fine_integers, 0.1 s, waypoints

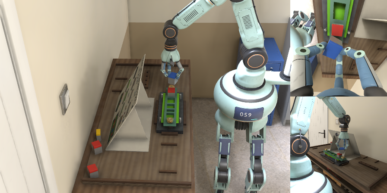R 16 -410 160, -1 -1 -100, -40 -92 1, 21, tips 0 -40 146, 6 6 143, -5 6 143. Base. Camera 1689 -372 1165, -82 -8 -56, -8 100 -3
1616,-40970,15952,30634,-6356,-140,2150,0,-4046,14631,590,551,14288,-540,550,14288,0,0,0

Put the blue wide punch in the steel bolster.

8142,-41326,16196,31291,-2169,-44,734,0,-1060,13611,-612,-1445,12988,558,-1447,12987,-26,8,0
